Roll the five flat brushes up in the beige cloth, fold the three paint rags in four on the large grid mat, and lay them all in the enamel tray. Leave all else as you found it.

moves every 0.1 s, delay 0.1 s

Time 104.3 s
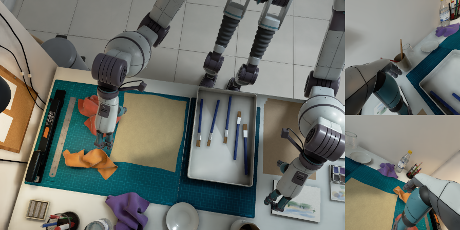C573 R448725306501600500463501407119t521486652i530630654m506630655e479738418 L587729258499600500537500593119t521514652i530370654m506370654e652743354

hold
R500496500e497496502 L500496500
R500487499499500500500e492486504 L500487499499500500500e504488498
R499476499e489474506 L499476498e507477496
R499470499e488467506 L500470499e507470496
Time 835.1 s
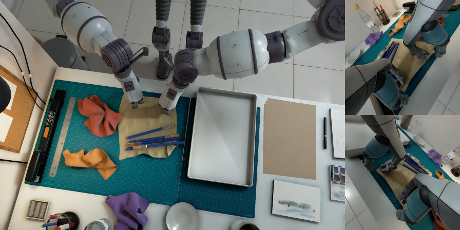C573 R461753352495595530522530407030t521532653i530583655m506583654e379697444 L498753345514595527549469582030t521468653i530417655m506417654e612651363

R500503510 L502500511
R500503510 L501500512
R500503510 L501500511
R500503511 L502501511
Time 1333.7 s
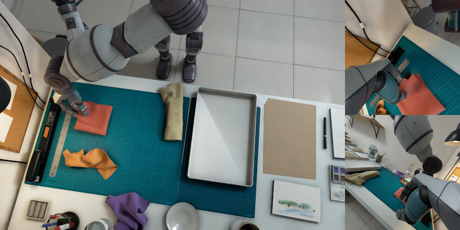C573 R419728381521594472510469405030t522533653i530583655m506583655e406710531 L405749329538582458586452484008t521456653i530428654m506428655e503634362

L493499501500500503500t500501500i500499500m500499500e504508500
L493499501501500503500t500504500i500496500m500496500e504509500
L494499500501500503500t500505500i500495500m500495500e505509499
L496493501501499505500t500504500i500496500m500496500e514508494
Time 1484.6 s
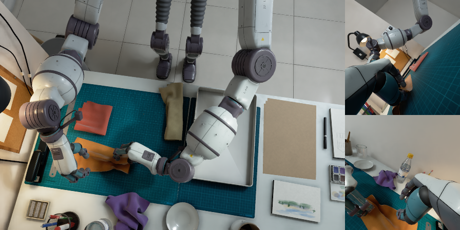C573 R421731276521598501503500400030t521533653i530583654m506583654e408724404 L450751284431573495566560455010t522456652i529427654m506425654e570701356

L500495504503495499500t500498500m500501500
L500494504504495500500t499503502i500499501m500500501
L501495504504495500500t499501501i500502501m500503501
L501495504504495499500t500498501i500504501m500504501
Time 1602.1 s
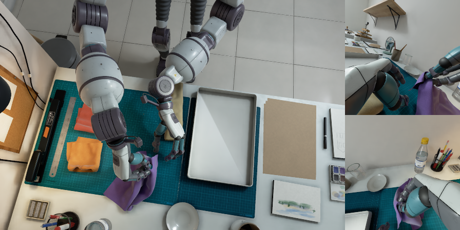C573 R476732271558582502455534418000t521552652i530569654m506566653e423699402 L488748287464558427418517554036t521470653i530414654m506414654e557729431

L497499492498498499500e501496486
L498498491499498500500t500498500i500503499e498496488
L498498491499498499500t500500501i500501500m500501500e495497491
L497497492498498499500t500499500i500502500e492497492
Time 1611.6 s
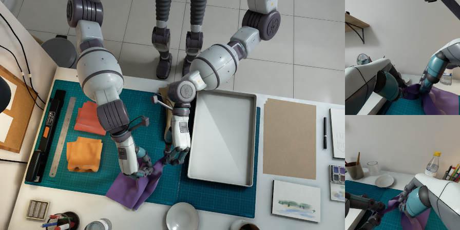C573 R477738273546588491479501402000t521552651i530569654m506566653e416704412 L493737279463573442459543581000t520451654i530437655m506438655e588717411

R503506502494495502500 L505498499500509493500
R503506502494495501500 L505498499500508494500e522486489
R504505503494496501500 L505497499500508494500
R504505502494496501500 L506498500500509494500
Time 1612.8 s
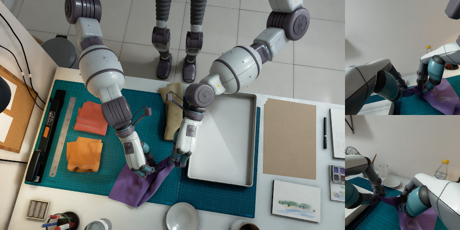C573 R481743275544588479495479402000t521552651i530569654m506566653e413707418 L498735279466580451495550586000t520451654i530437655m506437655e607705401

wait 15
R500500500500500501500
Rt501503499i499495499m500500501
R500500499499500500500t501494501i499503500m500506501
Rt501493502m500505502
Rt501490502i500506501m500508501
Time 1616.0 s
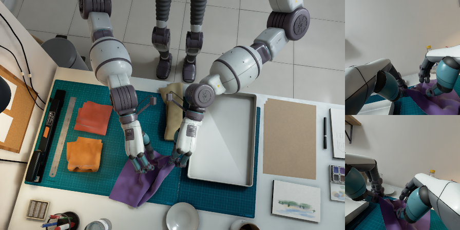C573 R478740278537580453486455412027t521534653i530582655m506583655e421719434 L499735279466580451495550586000t520451654i530437655m506437655e607704401

R503503512492505502500
R504503511492506502500
R503504511493506503500
R504502511493505503500
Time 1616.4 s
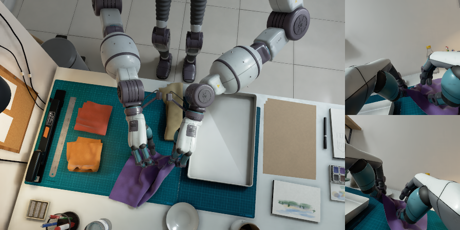C573 R479740282532576444482447417029t521533653i530583655m506583655e432726444 L499735279466580451495550586000t520451654i530437655m506437655e607704401

R503503510493505502500
R502503507
R501501503498502501500
hold
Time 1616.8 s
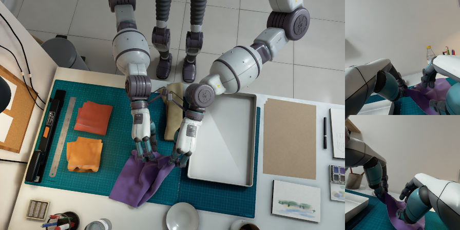C573 R480741286526572435477439424029t521533653i530583655m506583655e444730452 L499735279466580451495550586000t520451654i530437655m506437655e607704401

hold
hold
hold
hold
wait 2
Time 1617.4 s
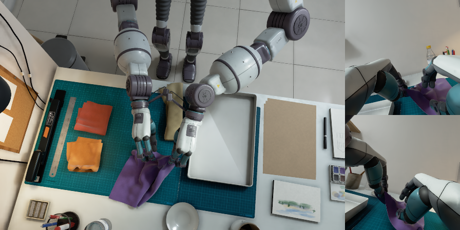C573 R480741286524571434477438425029t521533653i530583655m506583655e446730453 L499735279466580451495550586000t520451654i530437655m506437655e607704401

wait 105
R500500500500500499500 L501499498506501502500
Rt500499500 L502499496513503503500
R501500500501500499500i500501500m500501500 L503498494516503503500
R501501500501501499500 L503499495516503503500e511473475
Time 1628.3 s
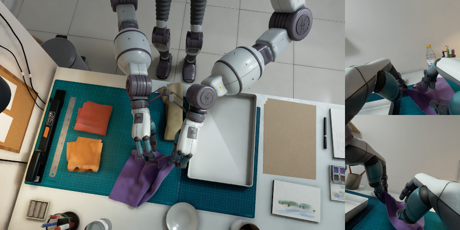C573 R480741287525571434477438425029t521533653i530583655m506583655e446730453 L499735279464582456495545589000t520451654i530437655m506437655e608701398

L502499496516504503500
R500500500500500499500 L503498495516504504500
R500499500500500499500 L503499495517503504500
R500500500500501498500t500499500i500501500m500501500 L502499495516503503500
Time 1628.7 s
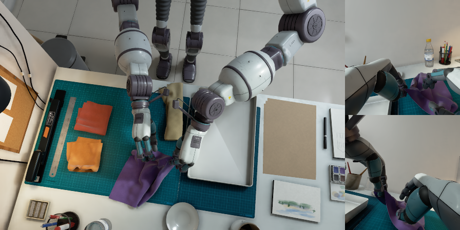C573 R480741287525571435475439424031t521532653i530584655m506584655e447730453 L499735278458588480498522598000t520451654i530437655m506437655e612691389

R503501501500505496500 L502498496513504502500
R505502501499508493500e539503508 L503499497510503501500
R508502502498510492500e546502509 L503499497509503501500
R506501501498511492500t500499500e548499508 L502499497508503501500
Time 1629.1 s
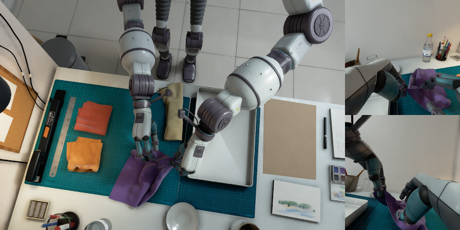C573 R481741287526570433467441426032t521532653i530585655m506585655e455731455 L500735277454589498502503600000t520451654i530437655m506437655e612684382

R506503501499511493500e552497507 L502499496508503501500
R506502501499511493500i500501500m500501500e553494505 L501500497508503501500
R506504502499511492500e554492505 L502501497508503501500
R506502501498511492500t500499500e555489503 L502500496508502501500
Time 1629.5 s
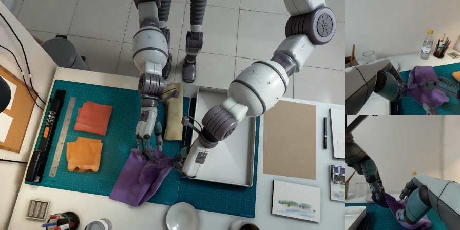C573 R483742287523566428451444433033t521531653i530585655m506585655e474730457 L501735276453588510506492599000t520451654i530436655m506437655e611680378

R507502501499511493500e555486501 L502500497508502501500
R507502501499511493500e552484500 L500500497508503501500
R504501501
R502501501500503499500
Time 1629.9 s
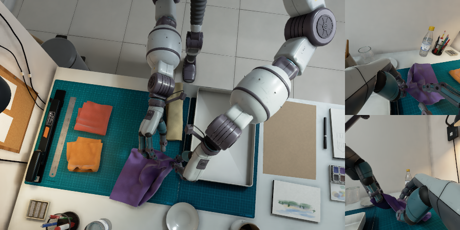C573 R485742287519562424435449443035t521530653i530586655m506586655e494725458 L501735275452585522510481598000t520451654i530436655m506437655e608677375

R499500500500501500500
hold
L501499500
hold
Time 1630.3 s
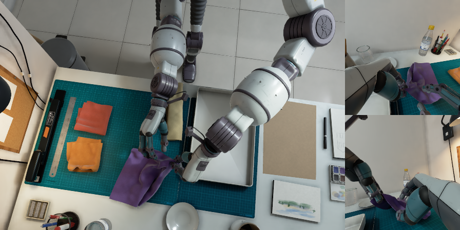C573 R485743288518561423433450445035t521530653i530586655m506586655e498724458 L501735275453585523511479597000t520451654i530436655m506437655e608677374

hold
L501500500
hold
hold
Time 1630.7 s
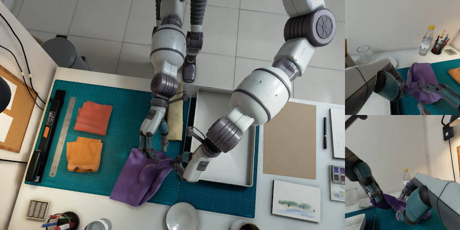C573 R486743287518561423433450445035t521530653i530586655m506586655e498724458 L501735275453585523511479597000t520451654i530436655m506437655e608677375

hold
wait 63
R501499498500500501500t501497500i500503500m500503500e496501498
R502499495500499502500t501499500i500501500m500501500e491503496
R503499493500499502500t500496500i500504500m500504500e487504494 Le501497498
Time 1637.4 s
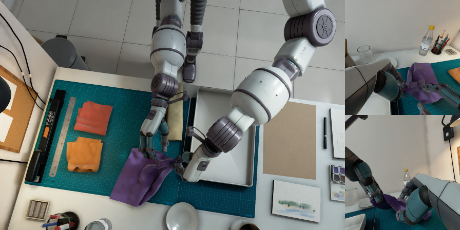C573 R486742287517561423433450445038t521529653i530587655m506587655e497724458 L501735275453585523511479597000t520451654i530436655m506437655e608677375

R502500494500498502500t500499500i500501500m500501500e486504495 L500500500
R503498494500498503500t500496500i500504500m500504500e486503495
R503498494t500499500i500501500m500500499e485503494
R503499494500499502500t500496500i500504500m500504500e484503494
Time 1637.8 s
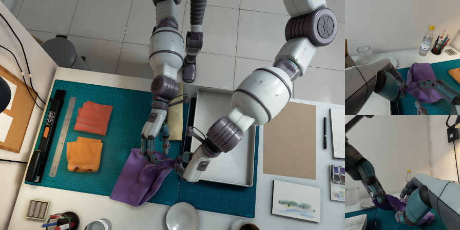C573 R487742285517562423436448444042t521527653i530589655m506590655e492725456 L501734275453585523511479597000t520451654i530436655m506437655e609676374

R502499494500498502500t500494500i500506500m500506500e485503493
R502500493t500490500i500509500m500510500e486502493
R500502492t500490500i500509500m500509500e487502491
R499502491e488501490
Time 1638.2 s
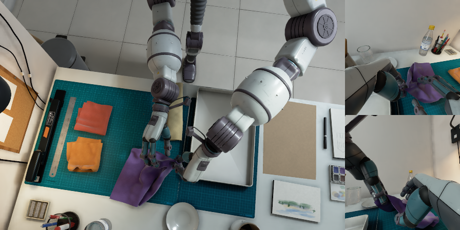C573 R488742281517562424439446442059t521519653i530598655m506598655e487726453 L501735275453585523511479597000t520451654i530436655m506437655e609676374

R499502491e488501490
R499502491e488500490
R499502491e488500490
R498502492e488500490
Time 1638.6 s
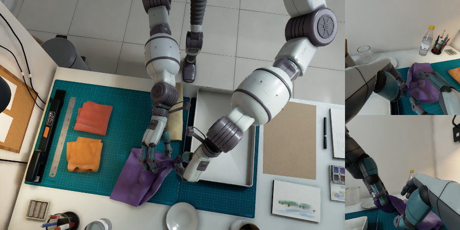C573 R487743278517562423439446443067t521514653i530602655m506602655e482727449 L502735275453585523511479597000t520451654i530436655m506437655e609676374

R499502493e487500491
R497498495e486501494
R496493498t500501500e484502497
R495494502e482503499
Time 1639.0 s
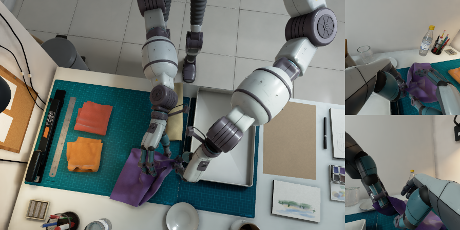C573 R487743275517562423439446443067t521514653i530602655m506602655e477727445 L501735275453585523511479597000t520451654i530436655m506437655e609676374

R495492502i500499500m500499500e482502499
R495493501e482502498
R495493501t500502500i500498500m500498500e482502498
R496494503i500499500m500499500e483502500
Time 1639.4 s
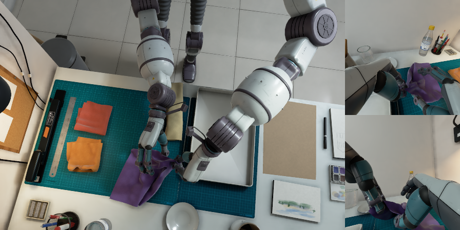C573 R485739276517562423439446443066t521515653i530601655m506601655e470728445 L501735275453585523511479597000t520451654i530436655m506437655e609676374

R497493504t501506500i500497500m500498500e484501501
R497496505t500502500m500497500e484501502
R497496505t500504500i500495500m500495500e483502502
R497496505t500504500i500495500m500495500e483502501
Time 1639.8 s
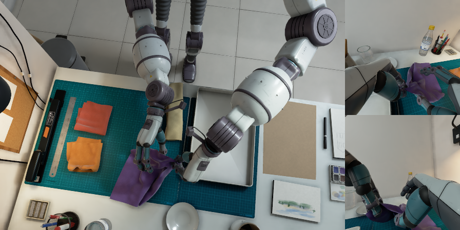C573 R483737277517562423439446443059t522519653i530598655m506598655e463728445 L501735275453585523511479597000t520451654i530436655m506437655e609676374

R498496505i500495500m500496500e484501501
R498497503i500498500m500499500
Rt499500500i500499500m500499500
R500500500t500501500
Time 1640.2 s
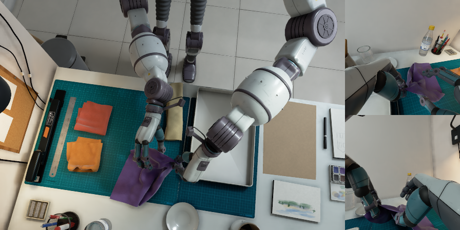C573 R482736279517562423439446443051t522522653i530594655m506594655e457729446 L501734275453585523511479597000t520451654i530436655m506437655e609676374

hold
hold
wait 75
R502501501502499501500t500503500i500496500m500496500e490499497
R503502502503497502500t500502500i500498500m500499500e480498495
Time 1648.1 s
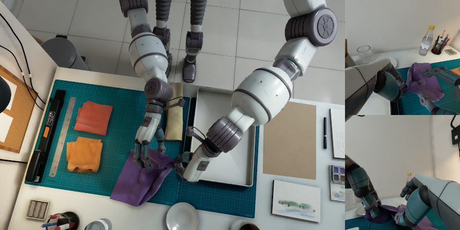C573 R482736279517562423439446442050t521523653i530593655m506593655e457729446 L501735275453585523511479597000t520451654i530436655m506437655e609676374

R503502502504496503500t500503500i500498500m500499500e475497493
R503503502504496502500i500497500m500497500e475497493
R503503501504496502500t500505500i500494500m500493500e475496492
R503502501504496502500t500508500i500491500m500491500e475495491
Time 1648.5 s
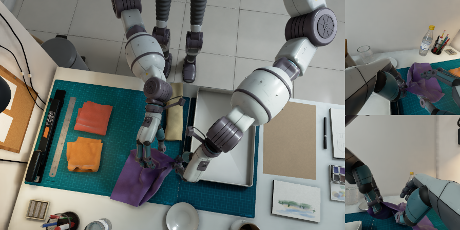C573 R484737280518566427443447437044t522526653i530590655m506591655e449728444 L501735275453585523511479597000t520451654i530436655m506437655e609676374

R502501501504496501500t500511500i500490500m500490500e477494491
R501501501504497501500t500511500i500494500m500494500e479494492
R500500501503498501500t500504500i500494500m500494500e480494491
R501500501503498500500t500504500i500494500m500494500
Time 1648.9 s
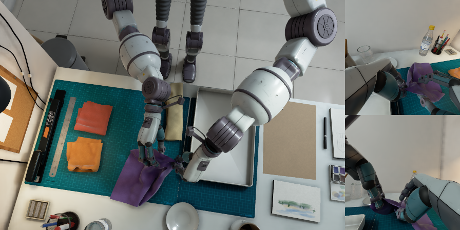C573 R485738280520570432447449432023t522536654i530580655m506580655e440726440 L502735275453585523511479597000t520451654i530436655m506437655e609676374

R500502501503498500500t500504500e485495494
R502500500503497501500t500505500i500495500m500495500
Rt500502500i500498500m500499500
R501501501503498501500t500502499i500497499m500498499
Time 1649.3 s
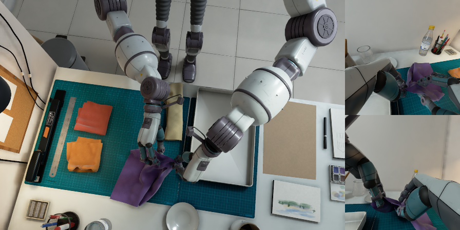C573 R485738281521573435449451429013t522540654i530574655m506574655e434724437 L501735275453585523511479597000t520451654i530436655m506437655e609676374

R501501501503498501500t500503499i500497499m500498499
R500499500503497501500
R500500500
R500500500502498500500
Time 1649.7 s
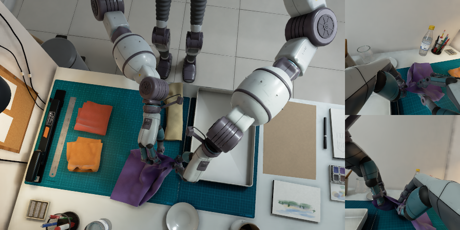C573 R486738281522575438452453426007t522544653i530570654m506572654e431723436 L501735275453585523511479597000t520451654i530436655m506437655e609676374

hold
hold
hold
hold
hold
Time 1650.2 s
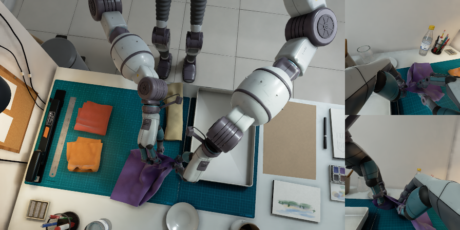C573 R486738281523577440454455424005t522545653i530570654m506571654e429722435 L501735275453585523511479597000t520451654i530436655m506437655e609676374

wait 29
R500500498499501500500e499499498
R499500496497502499500t499499500i500501500m500501500e500499498
R498500494495503499500t499495501i500506501m500506501e504501500
R498500494495503499500t499497501i500505501m500503501
R498500495495503499500t500495500i500507500m500505500e507502501
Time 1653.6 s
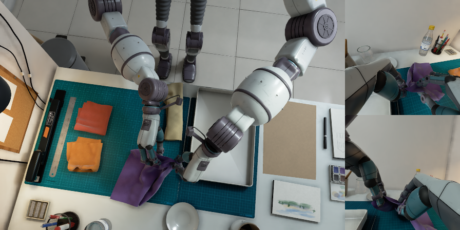C573 R485738280523574437452452427008t522543653i530571654m506573654e430722435 L501735275453585523511479597000t520451654i530436655m506437655e609676374

R498500495495503499500t500499500i500501500m500501500e504501499
R501503496496503499500t500496500i500504500m500504500e504500499
R504507498496503499500t500499500i500501500m500501500e506501500
R506508498496503499500t500495500i500504500m500504500e510503502
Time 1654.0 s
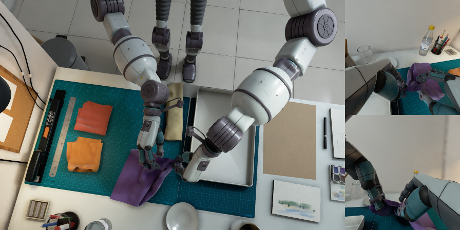C573 R485738278521570432449449431016t521540653i530576655m506576654e432722435 L501734275453585523511479597000t520451654i530436655m506437655e609676374

R506509499496503499500t500499500i500501500m500501500e514504503
R506509499496503499500t500496500i500504500m500504500e512503502
R505507499496502499500t500494500i500506500m500506500e506500499
R503506497497501499500t500491500i500509500m500509500e500498495
